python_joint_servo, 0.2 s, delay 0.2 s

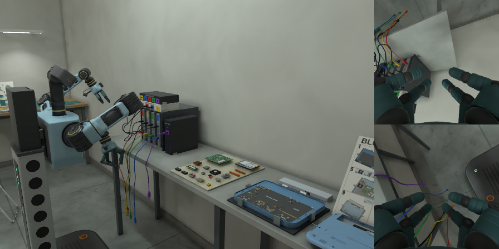R joints 121 11 -114 132 99 -84 -37, 296 -91 740, 24 -38 -89, -82 42 -40, 36, tips 19 -26 111, 19 26 111, -19 18 131, -19 -18 131. L joints 153 80 -111 111 108 -93 -76, 434 337 1015, 50 -18 -85, 34 94 0, 37, tips 19 27 111, 19 -26 111, -19 -18 131, -19 19 131. Torso joints 473. Base. Camera -317 -1495 1324, 60 77 -24, 79 -62 -1
right.servo_j([2.116, 0.183, -1.985, 2.312, 1.724, -1.469, -0.644])
right.gripper.move(0.036)
right.move_thumb(0.019, -0.026, 0.111)
right.move_index(0.019, 0.026, 0.111)
right.move_middle(-0.019, 0.018, 0.131)
right.move_ring(-0.019, -0.018, 0.131)
left.servo_j([2.674, 1.402, -1.938, 1.931, 1.886, -1.630, -1.332])
left.gripper.move(0.037)
left.move_thumb(0.019, 0.027, 0.111)
left.move_index(0.019, -0.026, 0.111)
left.move_middle(-0.019, -0.018, 0.131)
left.move_ring(-0.019, 0.019, 0.131)
torso.move(0.473)
base.move(0.000, 0.000, 0.000)

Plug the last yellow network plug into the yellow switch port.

right.servo_j([1.802, -0.150, -2.270, 2.090, 1.508, -1.395, -0.827])
right.move_index(0.019, 0.027, 0.111)
right.move_middle(-0.019, 0.019, 0.131)
right.move_ring(-0.019, -0.019, 0.130)
left.servo_j([2.675, 1.399, -1.937, 1.928, 1.888, -1.632, -1.331])
left.move_index(0.019, -0.027, 0.111)
left.move_middle(-0.019, -0.019, 0.130)
left.move_ring(-0.019, 0.019, 0.130)
torso.move(0.472)
